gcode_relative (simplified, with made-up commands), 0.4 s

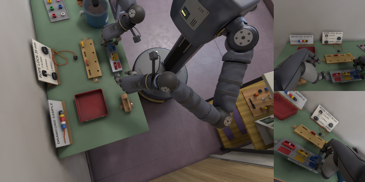R 473 -129 51, 7 -2 -100, 94 -33 7, 0, tips 17 36 106, 19 53 108, 6 45 62, -10 43 56, -22 42 51. L 526 62 133, -7 -64 -77, -99 11 0, 16, tips 15 -26 124, 15 -69 126, 6 -44 74, -10 -40 66, -21 -39 59. Base. Camera 708 272 812, -28 -16 -95, -82 55 15

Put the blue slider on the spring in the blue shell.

T1 G91 G1 X-0.4 Y0.1 Z-9.1 A0.2 B0.1 C0.0 S0.0
T2 G91 G1 X0.0 Y0.0 Z0.0 A0.0 B0.0 C0.0 S15.5
